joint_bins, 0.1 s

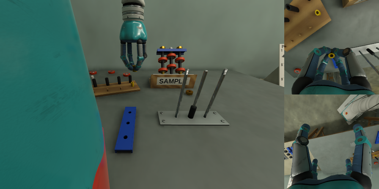R joints 123 57 -89 87 125 -98 -35, 447 -184 368, 0 0 -100, 0 100 0, 126, tips 0 -73 123, 72 0 123, 0 72 123, -72 0 123. L joints 101 106 -104 141 -83 73 49, 281 378 135, -1 0 -100, 100 -2 -1, 10, tips 0 11 123, 11 0 123, 0 -12 123, -12 0 122. Torso joints 448. Base. Head 58 30. Camera 124 77 216, 46 74 -50, 85 -53 0

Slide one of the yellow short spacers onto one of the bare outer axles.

128 128 128 128 128 128 128 255 128 128 128 128 128 128 128 128 128 128 128 128 133 110 136 126 135 130 154 0 128 128 128 128 128 128 128 128 128 128 128 128 128 128 128 128 128 128
